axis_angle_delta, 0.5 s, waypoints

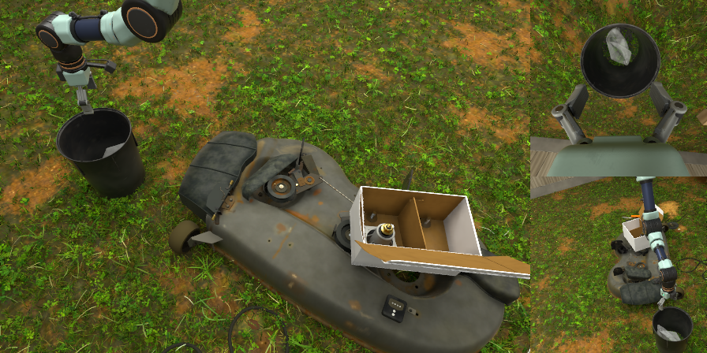R 373 -222 410, 4 -3 -100, 6 100 -2, 96. Base. Camera 58 665 1158, -14 -55 -82, -97 23 1

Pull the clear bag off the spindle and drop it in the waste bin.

position: -0.3 0.1 2.4; rotation: 0.53 0.85 0.00 2.7
base: 0.0 0.0 0.0
